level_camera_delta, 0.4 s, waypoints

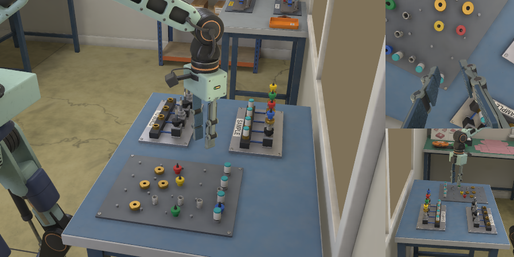R 30 562 910, 1 100 0, -57 0 82, 37. Base. Camera 673, 0 51 86, 100 0 0

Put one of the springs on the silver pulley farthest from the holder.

R536549414500446500500 B500500500
